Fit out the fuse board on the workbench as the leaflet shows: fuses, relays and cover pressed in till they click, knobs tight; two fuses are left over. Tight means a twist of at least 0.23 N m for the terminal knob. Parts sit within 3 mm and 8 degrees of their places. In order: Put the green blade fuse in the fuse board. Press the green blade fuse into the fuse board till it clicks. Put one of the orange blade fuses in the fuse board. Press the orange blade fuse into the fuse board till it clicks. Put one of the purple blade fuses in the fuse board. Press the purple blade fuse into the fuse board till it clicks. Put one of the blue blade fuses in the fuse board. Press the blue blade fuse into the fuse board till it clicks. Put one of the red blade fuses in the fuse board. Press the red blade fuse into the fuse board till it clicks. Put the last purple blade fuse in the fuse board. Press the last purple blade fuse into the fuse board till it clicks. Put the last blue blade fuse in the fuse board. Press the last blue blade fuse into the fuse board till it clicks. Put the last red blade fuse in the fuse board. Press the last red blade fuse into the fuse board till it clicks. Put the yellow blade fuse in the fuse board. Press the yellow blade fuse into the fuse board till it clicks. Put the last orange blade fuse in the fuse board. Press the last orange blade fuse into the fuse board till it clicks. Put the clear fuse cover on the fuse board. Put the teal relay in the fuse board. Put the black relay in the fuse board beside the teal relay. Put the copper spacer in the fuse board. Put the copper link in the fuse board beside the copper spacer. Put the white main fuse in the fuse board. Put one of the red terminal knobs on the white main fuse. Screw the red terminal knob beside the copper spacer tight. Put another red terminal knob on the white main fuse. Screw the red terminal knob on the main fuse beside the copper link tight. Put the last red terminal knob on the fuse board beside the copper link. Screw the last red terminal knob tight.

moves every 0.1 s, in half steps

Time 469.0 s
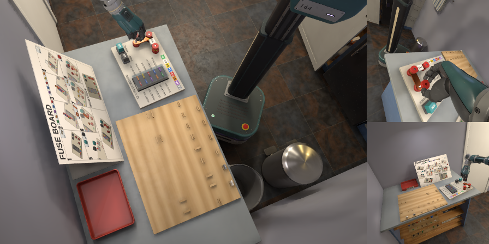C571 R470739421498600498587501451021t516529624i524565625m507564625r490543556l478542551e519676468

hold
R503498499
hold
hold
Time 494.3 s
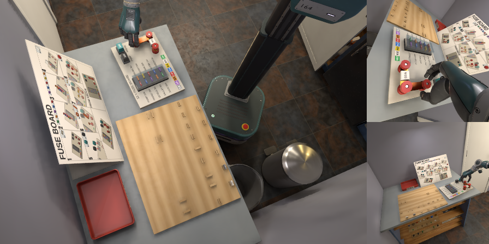C571 R471745422500600498495498400039t515520624i524574626m507574626r490540566l479539559e540681484

R497498496498394499500
R499498497498392499500
R499496497500392500500
R501496498501392498500e407454429
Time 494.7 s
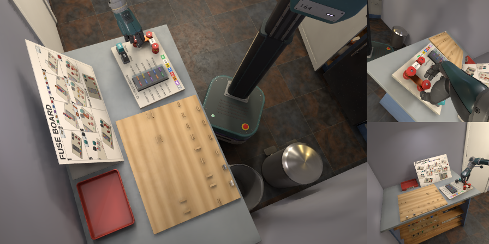C571 R471745421501600498567498426039t515520624i524574626m507574626r490540566l479539559e522676472

R501496498501392498500
R500496500500392500500
R500496500500420500500e452474446
R502496501503462499500
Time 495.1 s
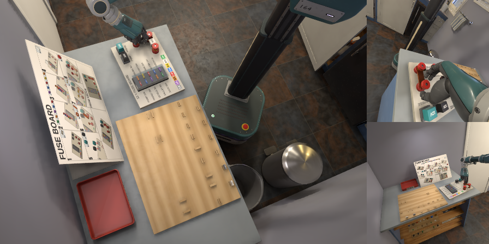C571 R471745421502600499599498488039t515520624i524574626m507574626r490540566l479539559e509669460

hold
hold
hold
hold
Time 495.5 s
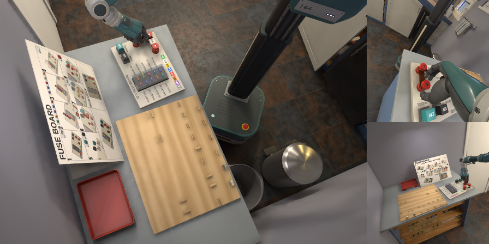C571 R471745421502600500600498492039t515520624i524574626m507574626r490540566l479539559e508668459

R503498499500504500500t500503500i500495500m500496500
R503498499500508500500t500509500i500490500m500491500
R504498500499510502500t500502500i500498500m500499500
R506498501499510502500t501507499i499496499m500497499r500500499l500500499
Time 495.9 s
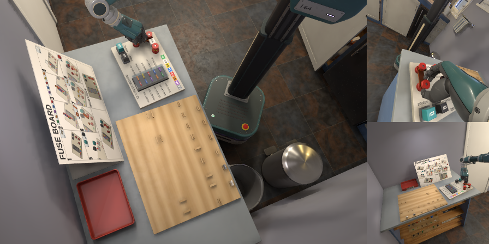C571 R470745421502600500599498488027t515526624i524567626m507568626r490540566l479539559e508668460

R506500501500508500500t500503500i500495500m500495500r500499500l501500500
R503500499500508500500t500504500m500495500r500500501l501500500
R503498499500510500500t500498500m500495500r500500501l500500501
R503498502500518500500t500505499i499498499m500499499r500500499l499500500
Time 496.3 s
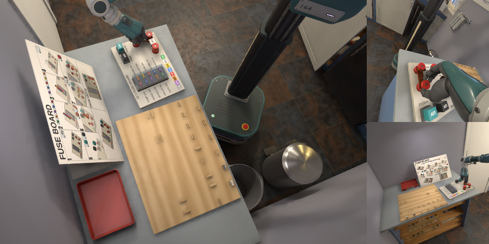C571 R471745421502600499598498481023t515527625i524564626m507565626r490540566l479539560e509669461

R503500502502552501500t501511497i499496498m500497498r500500497l500500498
R503500502502588501500t502516496i498494497m499495497
R504498500501608503500t502514497i499493498m499494498r500500497l501501497e565530564
R504498500501612503500t502513497i499492498m500493498r500500497
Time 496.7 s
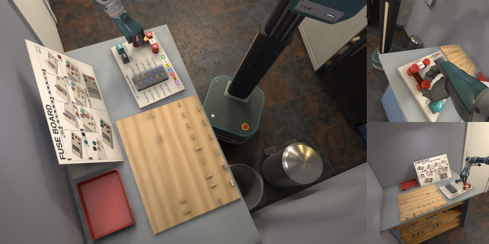C571 R471745421501600499574498432020t515529624i524564625m506565625r490540563l479539557e519673471

R504498500500614500500m500493498r500500497l501501498
R504500500500614500500r500500497l501501498
R504500500502612501500e600540547
R504502500503612502500t503513496r500501497l500500498e601540533
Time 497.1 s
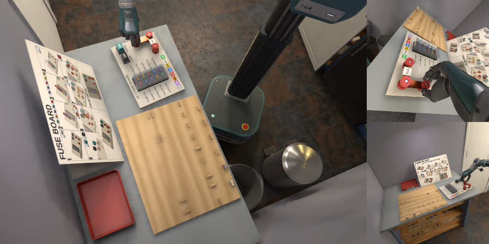C571 R471745422501600498500498400020t514529624i524563625m506565625r490540560l479541554e538681483

R504502497502610501500e604564506
R504504497501606503500r500501498l500500498e600580478
R504504497502604501500e589584460
R504502497503604502500
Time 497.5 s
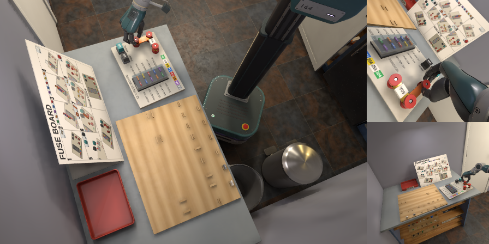C571 R471745422499600498430498429020t515530624i525564626m506565625r490541557l479541552e559695481

R502502497503606502500t502512497i498491497r499501499l500501499e562590413
R502502497503608499500e544586396
R502502497503610499500e520570394
R504502497503612499500r500501499e486542419
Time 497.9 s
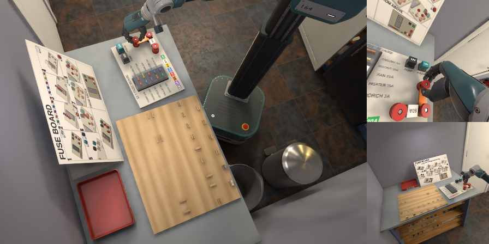C571 R471745422498600498400498498020t516529624i524564625m506565625r490542557l478542552e569712462

R503500499504612500500e469536416
R503500499504608500500e468540381
R504498497503606499500
R502498497501608498500
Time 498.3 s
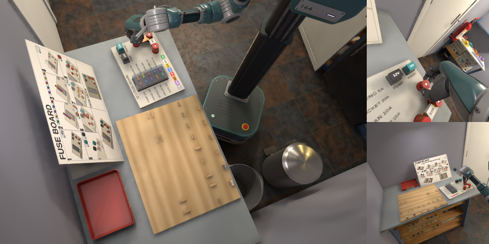C571 R471746422498600500429499570020t516529624i524564625m506564625r490542556l478542551e564719439

R502498497503594499500
R504498497503554499500
hold
hold
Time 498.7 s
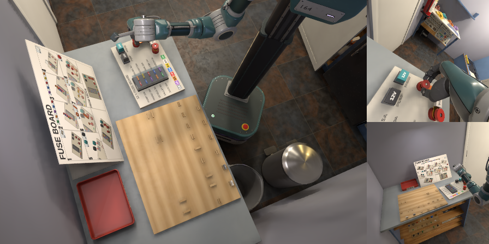C571 R471746422499600501466498594020t516529624i524564625m506564625r490542556l478542551e558720424

R503498499501500498500t500511497i498493498m500495498
R503498499501504498500t500505499i499497499m500498499
R503498499500506500500t499500500i500501500m500501500
R503498499500498500500t500499500m500501500e495498509
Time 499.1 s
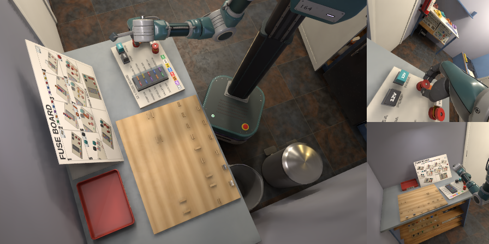C571 R471746422499600502469498595022t516529624i524565625m506566625r490542556l478542551e557720423

R504498500498458499500t500498500i500501500m500501500e516502550
R503500502498416499500t500497500i500501500m500501500
R503500502498396499500t500495500i500504500m500504500r500500501
R502500501500392500500t500493500i499507500m500507500r500498503l500498504e539474627
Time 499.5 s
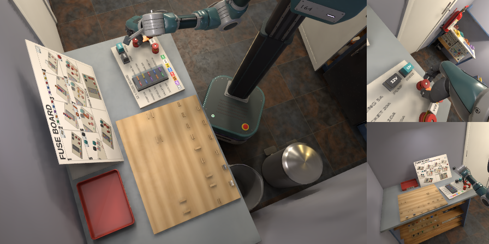C571 R472746422499600501428499570028t516525624i525569626m506568626r490542556l478542551e564720439

R499498502499390502500m500505500r500498506l500499503
R499498502497390501500t499497500r500499504l501497504
R502500501497390501500i500500499l501498503
R502500501497390501500i500499500r500500502l501499503
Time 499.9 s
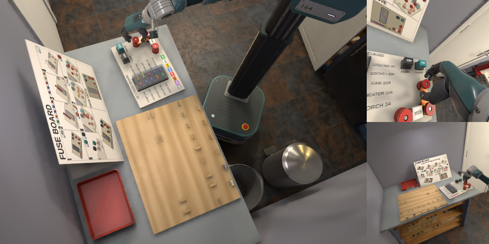C571 R472746422499600501400499498038t515520624i524574625m506573626r490541561l479538556e567709466

R502498501497394501500
R500496500496400500500r500500502
R500498500497406498500r500500502l500500501
R500498500497410498500r500500502l500500501e420408540
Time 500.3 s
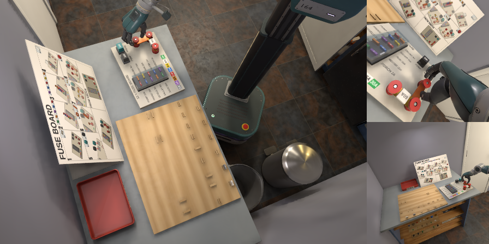C571 R472745422499600499427499432038t515520624i524573626m506573626r490540564l479538558e555686487

R499496497498410499500r500500502l500500501
R497494496497408501500l500501501e441496478
R497494496496406500500e443520459
R498496495496400500500
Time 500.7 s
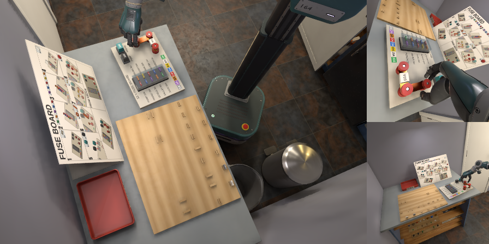C571 R471745422500600499484499401038t515520624i524573626m506573626r490540566l479539559e543681485

R497496496498394499500
R497498496498392499500
R499496497499392497500
R500496496499392497500e405462428
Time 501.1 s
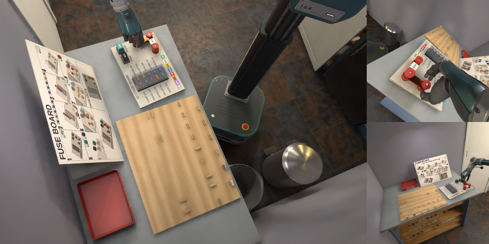C571 R471745421501600498558498418038t515520624i524573626m506573626r490541566l479539559e524677474

R501496498501392498500e412456428
R500496500500392500500
R500496500500400500500e439462436
R500496500501436498500
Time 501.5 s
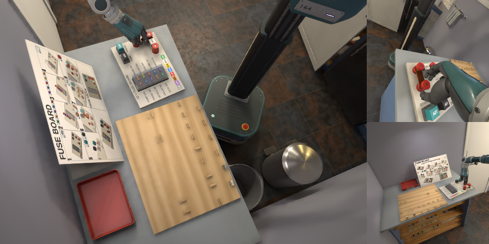C571 R471745421501600499598498482038t515520624i524573626m506573626r490541566l479539559e509669461

R502496501
hold
hold
hold
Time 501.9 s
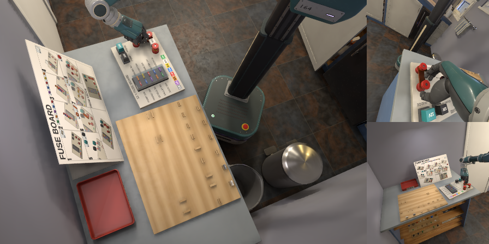C571 R471745421502600500600498492038t515520624i524573626m506573626r490541566l479539559e508668459

R503498499499504502500t500503500i500496500m500497500
R503498499499508502500t500509500i500490500m500491500
R504498500500510500500t500511500i500494500m500489500
R504498500500510500500t500505500i500493500m500494500
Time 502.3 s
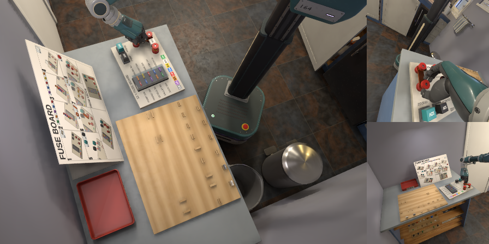C571 R471745421502600499599498488024t515527625i524566626m506566626r490541566l479539559e508668460

R504500500500508500500t500500499i500498499m500499499
R503500502502508501500t501505498i500496499m500497498r500500499
R502498501500510500500t501512497i499495498m500495497r500500497l500500497
R503498502500518500500t501510498m500495498l501500497
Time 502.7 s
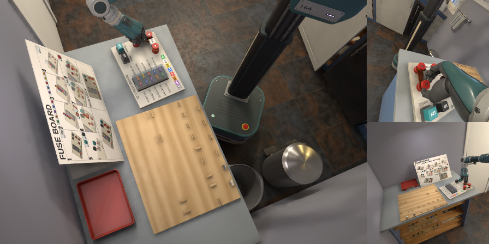C571 R471745421502600499598498481021t515528624i524564625m506565625r490541565l478539559e509669461

R504498500502552501500r500500497
R504498500502588501500r500500497l501501498
R505498503499608502500t502509498l501501498
R505498503501612503500t502510498i499495499r500500497l500500498e578532569
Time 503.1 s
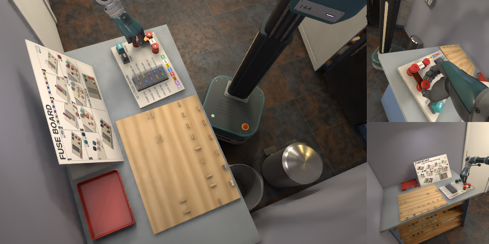C571 R471745421501600499574498432021t514528624i524564625m506564625r490540561l479540555e519674471

R504498500502614501500t503511497m500494498l500500498
R504500500502614501500t503512497i499493499r500501497l500500498
R504500500502614501500t503513496i499493498m500493497l500501498e604542544
R505502498502612501500r500501498l500501498e602544532
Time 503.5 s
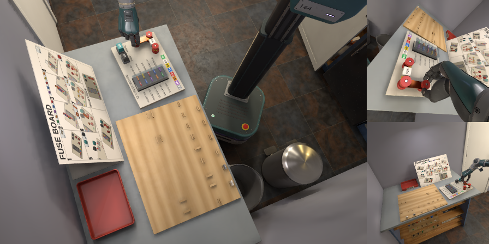C571 R471745422501600499500499400020t514529624i524564626m507565625r490541558l479540553e538680483

R505502498501608503500t503512497e605566504
R505502498501606503500m499493498r499501499l500501499e601580479
R504504497502604501500e589582460
R504502497502604501500
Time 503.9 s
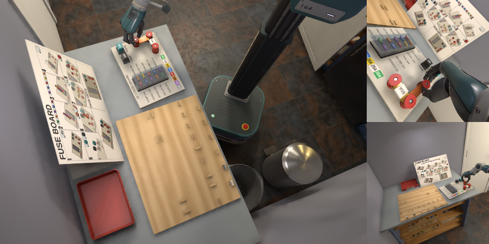C571 R471745422499600498430498429020t515530624i524564626m506565625r490542557l478542551e559695481

R504502497504606500500e562590413
R502502497504608500500e545586395
R503502495503610499500e521572393
R505500496503612499500e492550408
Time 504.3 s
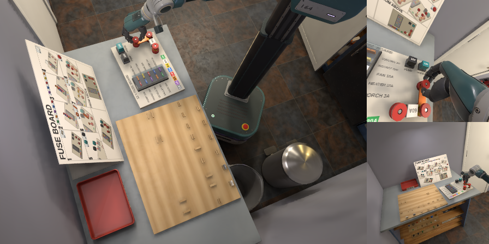C571 R471745422499600498400498498020t516530624i524565625m506564625r490542556l478542551e570712462

R504500497504614500500e474544399
R502500497504614500500
R502498497503614499500e454530364
R502498497503614499500
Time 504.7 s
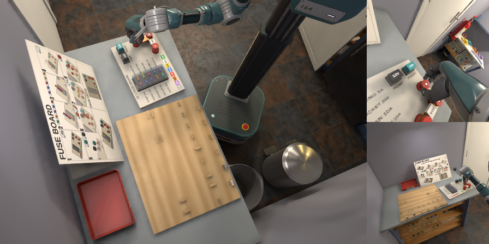C571 R472746422498600500431499572020t516529624i524565625m506564625r490542556l478542551e564720438

R502498497504588497500
R502498497504544497500
hold
R504498497500500500500
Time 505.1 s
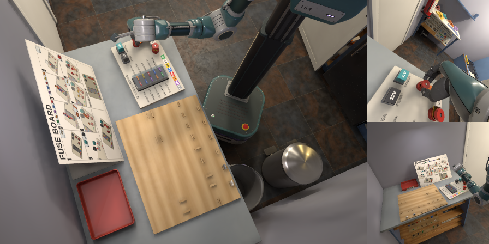C571 R471746422499600502465498594020t516529624i524565625m506564625r490542556l478542551e558720425

Rt500508498i499494498m500496498r500501499
R503498499500500500500t500504499i499497499m500498499
R503498499500504500500t499500500i500499500m500499500r500499500
R502498501500506500500t500499500i500501500m500501500r500499501
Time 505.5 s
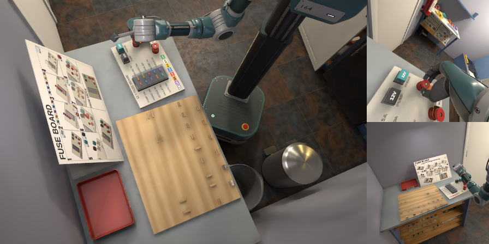C571 R471746422499600502467498594022t515528624i524566626m506565626r490542556l478542551e558720424

R502498501500506500500t500498500i500501500m500501500
R502498501500484500500t500498500i500502500m500502500
R502500501500442500500t500497500i500503500m500502500e526500565
R503500502498410499500t500494500i500507500m500507500r500500502l501498502
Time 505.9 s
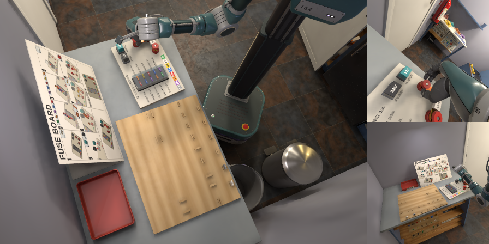C571 R471746422499600502444498583028t515526624i524569626m506568626r490542557l478542551e560720429

R504498505498400499500i499505500m500508499r500497503l501498503
R503498504497398501500t500496500m501505500r500499506l500498506e535474622
R502500501499398502500m501501500
R500500500499398502500r500500503l500499503
